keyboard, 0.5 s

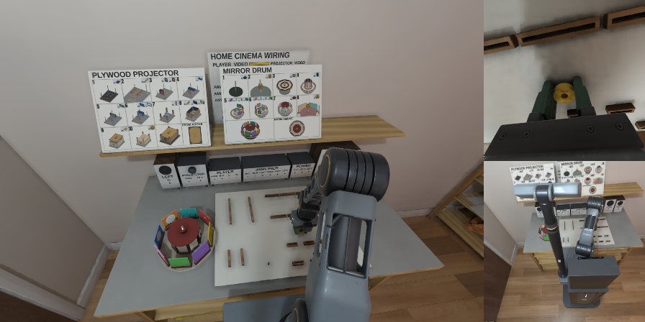R 250 719 425, 0 100 0, 99 0 11, 29. Base. Head -6 39. Camera 740, 0 63 78, 100 0 0

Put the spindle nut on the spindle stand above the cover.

> a24 r35 s4 q13 x29
